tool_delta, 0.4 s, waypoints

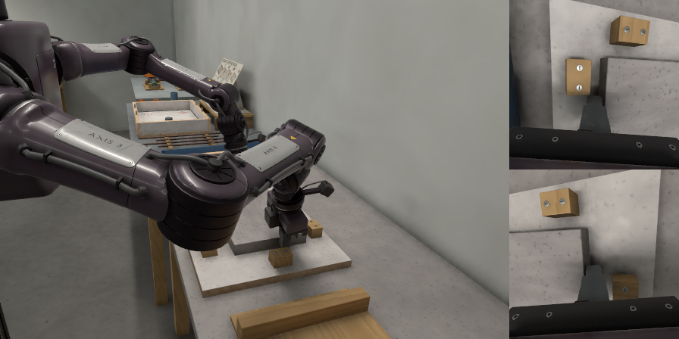R 81 466 727, 4 95 30, 35 27 -90, 0. L -15 468 994, 22 95 -22, 28 -27 -92, 0. Base. Camera 490, 1 37 93, 100 -2 0

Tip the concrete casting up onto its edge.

R499481494502503499501 L501518493499503501501 B500500500
